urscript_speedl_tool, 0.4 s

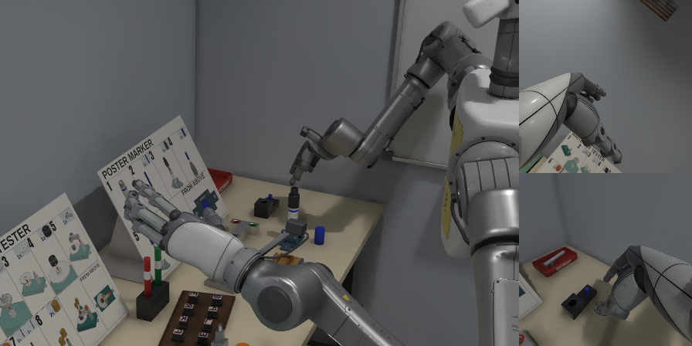R 128 947 2129, -50 86 7, 6 -5 100, 26, tips 14 21 134, 16 80 136, 7 47 80, -11 43 71. L -102 557 1141, -37 -3 93, 85 38 36, 104, tips 9 10 133, 25 -112 135, 7 -113 135, -11 -113 131. Base. Camera 1069, 2 41 91, 100 -4 0

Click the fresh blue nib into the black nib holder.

speedl(in_tool([-0.023, 0.061, 0.110, -0.14, 0.39, 0.37]), a=5) # right
rq_move(192) # right
set_thumb([0.000, 0.000, 0.000]) # right
set_index([0.000, 0.000, 0.000]) # right
set_middle([0.000, 0.000, 0.000]) # right
set_ring([0.000, 0.000, 0.000]) # right
speedl(in_tool([0.000, 0.000, 0.000, 0.00, 0.00, 0.00]), a=5) # left
rq_move(0) # left
set_thumb([0.000, 0.000, 0.000]) # left
set_index([0.000, 0.000, 0.000]) # left
set_middle([0.000, 0.000, 0.000]) # left
set_ring([0.000, 0.000, 0.000]) # left
set_base([0.000, 0.000, 0.000])
